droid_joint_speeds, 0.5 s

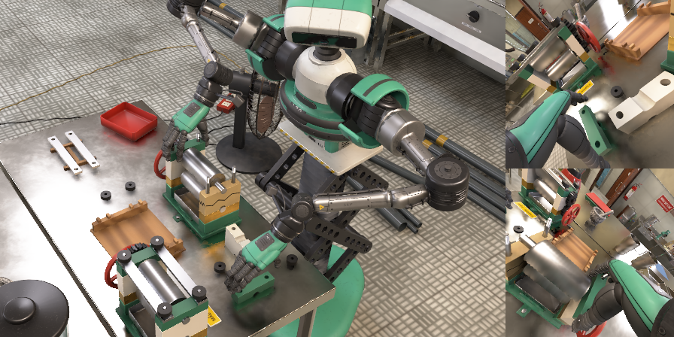R joints 130 45 -113 130 70 -69 83, 439 -72 157, 0 0 -100, 99 12 0, 94, tips 14 -10 124, 20 88 128, 4 112 124, -13 110 120, -28 96 107. L joints 110 80 -115 119 61 -48 43, 493 301 42, 0 0 -100, -99 13 0, 96, tips 15 22 118, 21 -112 122, 4 -116 120, -12 -116 116, -28 -113 96. Torso joints 239. Base. Camera 1174 1072 1183, -50 -60 -62, -80 60 7

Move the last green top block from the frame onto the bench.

[0.05, 0.02, 0.05, 0.01, 0.08, -0.04, -0.04, 0.18, -0.002, -0.002, 0.000, 0.000, 0.000, 0.000, 0.000, 0.000, 0.000, 0.000, 0.000, 0.000, 0.000, 0.000, 0.000, 0.00, 0.01, 0.00, 0.01, -0.01, 0.00, 0.00, 0.07, -0.002, -0.032, 0.014, 0.000, 0.038, 0.015, 0.001, 0.033, 0.011, 0.000, 0.032, 0.011, 0.000, 0.025, 0.018, 0.000, 0.000, 0.000, 0.000]
